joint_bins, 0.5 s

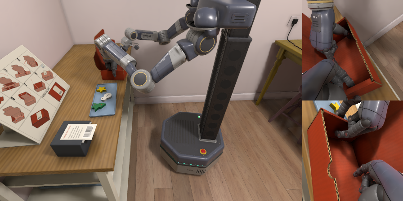R joints 30 55 -69 86 47 -66 -8, 569 -60 775, 15 -10 -98, 65 76 2, 67, tips 15 -11 122, 16 98 126, 6 44 75, -10 40 66, -21 39 60. L joints 23 62 -57 72 69 -88 -41, 540 83 801, -4 17 -98, -22 96 17, 4, tips 15 -33 122, 16 -59 124, 7 -45 63, -10 -43 56, -22 -42 51. Torso joints 450. Base. Camera 177 931 1310, 13 -77 -63, -99 -15 -2

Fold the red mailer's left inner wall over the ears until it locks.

128 128 128 128 128 128 128 138 128 128 128 128 128 128 128 128 128 128 128 128 128 128 128 128 129 129 129 128 127 129 82 128 141 130 128 111 129 127 130 136 128 131 134 129 131 133 128 128 128 128
